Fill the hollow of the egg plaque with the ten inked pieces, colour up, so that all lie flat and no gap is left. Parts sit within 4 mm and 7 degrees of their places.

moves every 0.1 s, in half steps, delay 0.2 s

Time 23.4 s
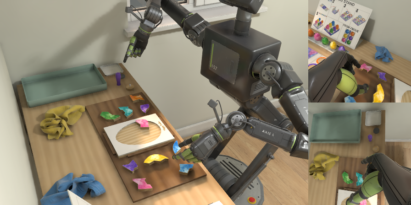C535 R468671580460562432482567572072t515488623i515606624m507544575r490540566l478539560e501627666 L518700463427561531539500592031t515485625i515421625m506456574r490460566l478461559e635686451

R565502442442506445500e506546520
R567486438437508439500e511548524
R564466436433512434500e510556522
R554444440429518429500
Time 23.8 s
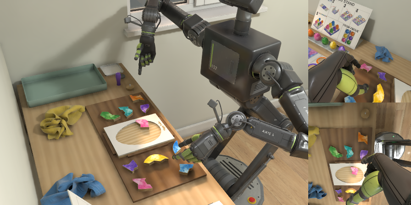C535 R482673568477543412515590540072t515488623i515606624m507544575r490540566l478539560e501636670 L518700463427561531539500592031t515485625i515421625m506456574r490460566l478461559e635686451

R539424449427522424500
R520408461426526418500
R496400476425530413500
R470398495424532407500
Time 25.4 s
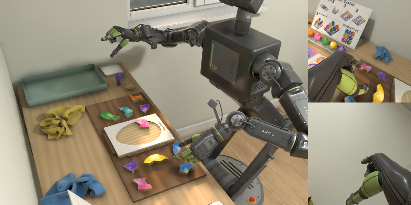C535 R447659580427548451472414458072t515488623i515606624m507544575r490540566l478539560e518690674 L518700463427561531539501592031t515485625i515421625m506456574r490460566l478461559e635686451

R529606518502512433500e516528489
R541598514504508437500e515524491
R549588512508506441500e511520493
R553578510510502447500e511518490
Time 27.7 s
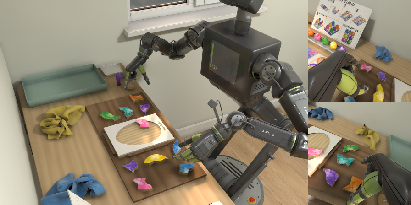C535 R476710588513594468408499460072t515488623i515606624m507544575r490540566l478539560e528706668 L518700463427561531539501592031t515485625i515421625m506456574r490460566l478461559e635686451

R475532506t500512501i500490500
R492534505501500498500i500494499
R512532500i500498499
R524524499t500503498i500496500
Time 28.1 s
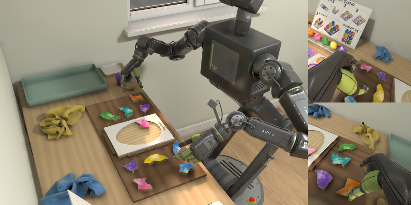C535 R470715589513594468408499460050t515502627i515591626m507544575r490540566l478539560e528706667 L518700463427561531539500592031t515485625i515421625m506456574r490460566l478461559e635686451

R530514497t500505499i500496500
R520506498t500502499
Rt500501500i500497500m500500499
Rt500510500i500489500m500500497r500500498l501500498
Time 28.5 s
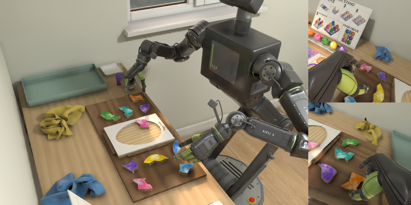C535 R475720589513594468408500460043t515507624i515586626m507544575r490540566l478539560e534709667 L518700463427561531539501592031t515485625i515421625m506456574r490460566l478461559e635686451

Rt500505500i500496500m500500499r499500500l501500500
Rt500499500i500503500m500500501r500500501
R498506499r500500501
R498514499
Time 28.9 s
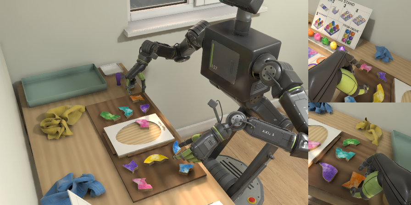C535 R475720589513594468408500460034t515513624i515580626m507544573r490540565l479539559e534709667 L518700463427561531539501592031t515485625i515421625m506456574r490460566l478461559e635686451

R500526500
R500534500t500505500i500496500
R500530500
R500520500t500505500i500496500
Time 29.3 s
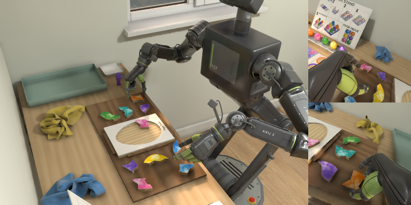C535 R475724589513594468408500460041t515508624i515585626m507544574r490540566l479539560e536710667 L518700463427561531539501592031t515485625i515421625m506456574r490460566l478461559e635686451

Rt500504500i500495500
Ri500495500
Rt500499500i500499500
Rt500505499i500496499m500500499r500500499l500500499
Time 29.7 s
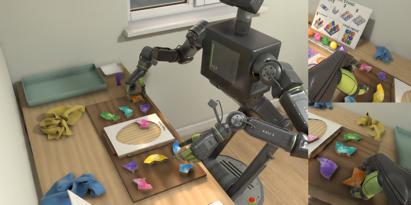C535 R475728589513594468408500461033t515514625i515580626m507544575r490540566l479539560e539711666 L518700463427561531539501592031t515485625i515421625m506456574r490460566l478461559e635686451

Rt500510499i500492499m500500497r500500497l500500497
Rt501512499i501490499
Ri501490499m500500497r500500497l501500497
Rt500512499i501487499m500500497r500500497
Ri501487498m500500497r500500497l501501498
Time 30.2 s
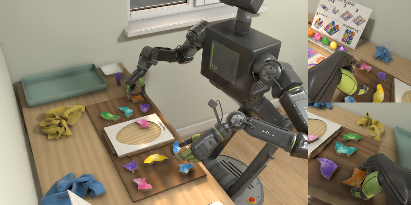C535 R475728589513594468408500461031t515515624i515579625m507544572r490540563l479539557e539711666 L518700463427561531539501592031t515485625i515421625m506456574r490460566l478461559e635686451

Rm500500497r500500497l500500498
R500496500
R500478500t501513498m500500497r500501497l500500498
R498458499
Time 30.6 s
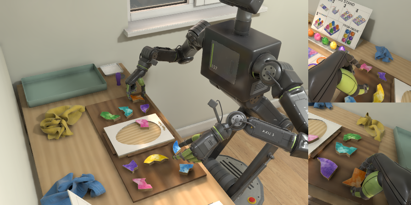C535 R475728589513594468408500461031t515515625i515578625m507544568r490540560l479540554e539711666 L518700463427561531539501592031t515485625i515421625m506456574r490460566l478461559e635686451

R498442492500494500500m500500497l500501498
R497438482500486500500
R499456464500472500500m500501498r499501499l500501499
R501478449500460500500
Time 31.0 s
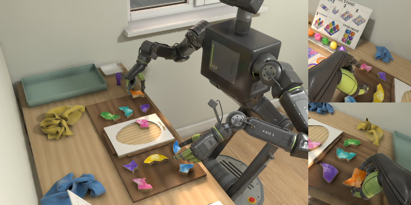C535 R475718588514594469409499458031t515515624i515578625m507544565r490541557l479540552e533709667 L518700463427561531539501592031t515485625i515421625m506456574r490460566l478461559e635686451

R501492439500450500500
R500498432500446500500m500500499r500502499l500501499
R501500430500444500500
R502498428498444499500
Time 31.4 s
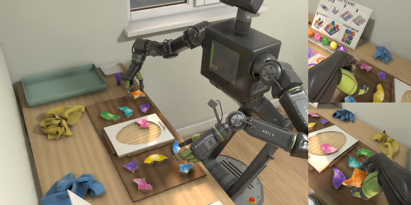C535 R476714577523594475427500432032t515515624i515578625m507545563r490542557l478541551e518703666 L518700463427561530539501592031t515485625i515421625m506456574r490460566l478461559e635686451

R503498427498444499500
R503500427500444500500
R505500428500444500500
R505498428498444499500
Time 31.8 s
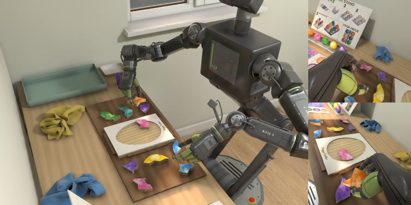C535 R476714562532594487461500408032t515515624i515578625m507545562r490543556l478542550e502701654 L518700463427562530539501592031t515485625i515421625m506456574r490460566l478461559e635686451

R505498428497446501500
R507496429499446502500
R508496432499444502500
R506498430500444500500
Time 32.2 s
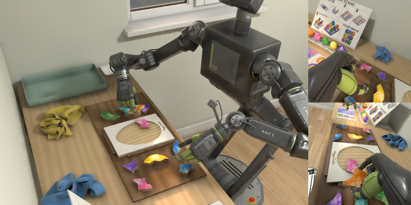C535 R477714546534594500502500400032t515515624i515578625m507545562r490543556l478542550e491702632 L518700463427562530539500592031t515485625i515421625m506456574r490460566l478461559e635686451

R506502430500446500500
R508508432499446502500
R509516437499448502500
R506522445499454502500
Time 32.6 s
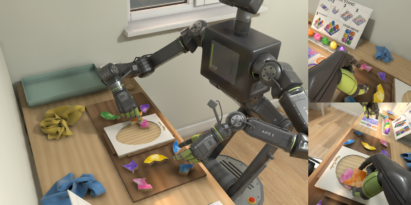C535 R478715531531594515543500410032t515515624i515578625m507545562r490543556l478542550e484698608 L518700463427562531539500592031t515485625i515421625m506456574r490460566l478461559e635686451

R503518462499468502500e499468438
R502512478500480500500e496472465
R500504493
R500500500
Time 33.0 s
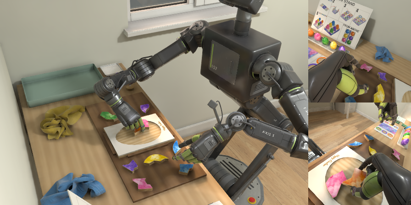C535 R479719520525594523568500426032t515515624i515578625m507545562r490543556l478542550e484691589 L518700463427561531539500592031t515485625i515421625m506456574r490460566l478461559e635686451

R501498503499500502500
hold
hold
R503502502
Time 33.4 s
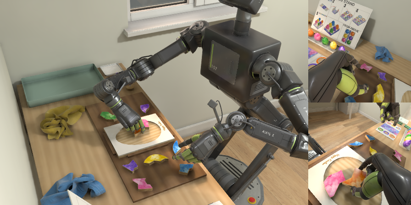C535 R479720520524594523569500428032t515515624i515578625m507545562r490543556l478542550e484689587 L518700463427561531539500592031t515485625i515421625m506456574r490460566l478461559e635686451

R503506502498502499500
R503510502
R501508503
R501508503
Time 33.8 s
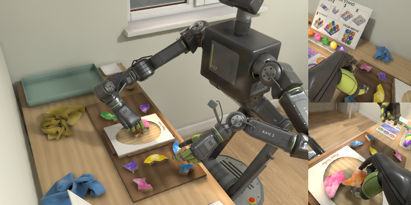C535 R480721520524594523569500427032t515515624i515578625m507545562r490543556l478542550e484690588 L518700463427561531539500592031t515485625i515421625m506456574r490460566l478461559e635686451

R501508503
R501508503
R501508503
R503506502
